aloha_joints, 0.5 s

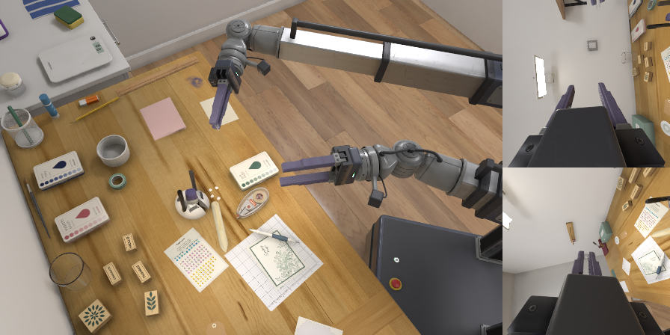R joints 0 202 218 79 -91 13, 868 60 334, -1 98 -19, -23 -19 -96, 9. L joints -10 9 13 -89 -32 0, 687 182 377, 93 37 -1, 0 -1 -100, 46. Torso joints 640. Camera 677 580 1047, 10 -51 -86, -97 -23 2
[-0.183, 0.009, 0.013, -1.558, -0.567, -0.003, 0.58, 0.005, 0.202, 0.218, 1.382, -1.590, 0.230, 0.11, 0.640]

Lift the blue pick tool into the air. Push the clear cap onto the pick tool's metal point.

[-0.121, 0.012, 0.015, -1.536, -0.471, -0.012, 0.58, 0.010, 0.202, 0.217, 0.962, -1.230, 0.515, 0.00, 0.641]
